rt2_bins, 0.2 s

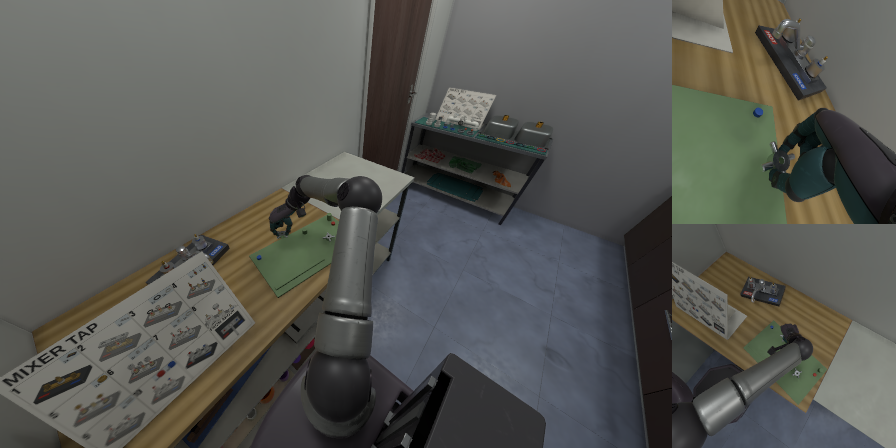R 581 -282 89, 1 2 -100, 66 75 2, 10, tips 15 30 124, 16 65 125, 6 45 62, -10 42 56, -22 42 51. Base. Camera -5 87 756, 46 -56 -68, -77 -64 0

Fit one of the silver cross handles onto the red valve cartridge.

0 143 157 147 128 128 133 255 128 128 128 128 128 128 128 128 128 128 128 128 128 128 128 128 128 128
